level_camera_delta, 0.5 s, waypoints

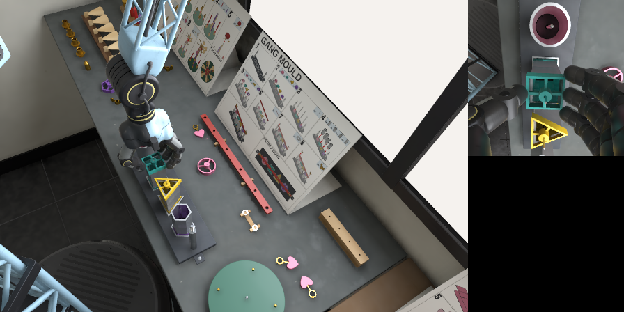R -162 784 531, 2 100 2, 86 -3 50, 44, tips 0 -36 175, 30 30 177, 0 32 178, -30 30 177. Camera 905, 5 82 57, 100 -6 0

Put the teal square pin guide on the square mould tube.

R500506501500500500485t500508498i500496499m500492498r500497499
